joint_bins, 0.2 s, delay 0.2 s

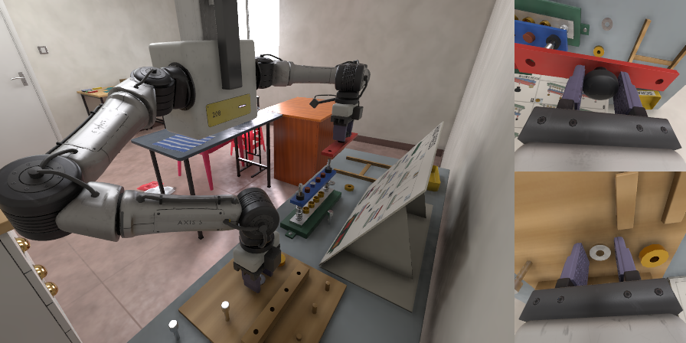R joints 65 61 -88 113 71 -77 51, 437 -307 20, 0 0 -100, -5 100 0, 38. L joints 83 47 -80 125 88 -96 79, 414 175 198, 0 -1 -100, -1 100 -1, 42. Torso joints 309. Base. Camera 676 -587 472, -56 68 -47, 78 62 -4

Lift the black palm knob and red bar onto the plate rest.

128 128 128 128 128 128 128 103 122 153 130 126 125 133 102 87 128 128 128 128
